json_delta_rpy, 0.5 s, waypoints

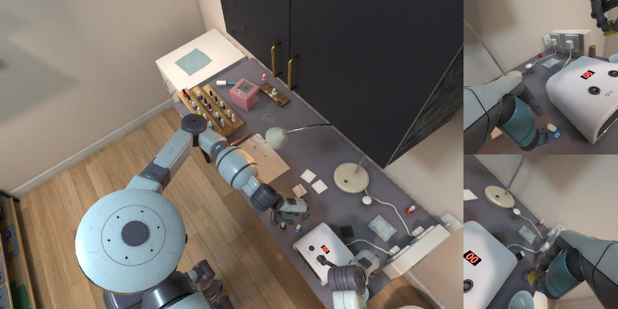R 647 -340 170, 0 -17 -99, 100 8 -1, 0, tips 22 44 153, 25 70 155, 9 55 78. L 609 -44 78, -6 -20 -98, -97 26 0, 16, tips 22 -33 153, 23 -85 155, 8 -54 92. Base. Camera 316 -329 1339, 17 50 -85, 83 -54 -16

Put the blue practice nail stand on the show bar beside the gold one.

{"right": {"thumb": {"thumb_x": 2.4, "thumb_y": 10.9, "thumb_z": -3.0}, "index": {"index_x": 1.6, "index_y": -11.1, "index_z": -4.2}, "middle": {"middle_x": 0.0, "middle_y": 0.0, "middle_z": -0.1}}, "left": {"position": {"x": -1.0, "y": -3.1, "z": -13.0}, "grip": 0.15, "thumb": {"thumb_x": -0.2, "thumb_y": 1.4, "thumb_z": 0.5}, "index": {"index_x": -0.6, "index_y": -0.3, "index_z": -0.4}, "middle": {"middle_x": -0.1, "middle_y": -0.2, "middle_z": 1.3}}, "base": {"forward": 0.0, "left": 0.1, "turn_left": 0.0}}
